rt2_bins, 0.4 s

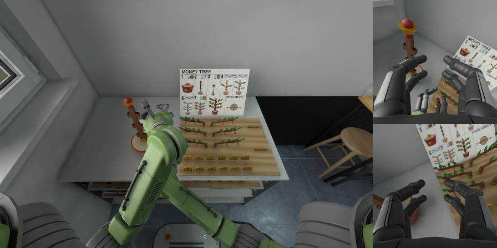R 496 53 162, 92 -8 -38, -20 -93 -30, 38, tips 18 -27 146, 18 27 147, -18 27 146, -18 -26 146. L 497 119 348, 83 29 -48, 44 -86 24, 32, tips 18 24 146, 18 -24 147, -18 -24 147, -18 24 146. Base. Head 0 52. Camera 107 0 789, 61 0 -79, 0 -100 0

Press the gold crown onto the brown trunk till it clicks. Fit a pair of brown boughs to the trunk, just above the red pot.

0 128 128 128 128 128 128 178 128 128 128 128 128 128 128 128 128 128 128 128 128 128 128 128 128 128 189 128 128 128 128 128 128 128 128 128 128 128 128 152 50 128 128 128
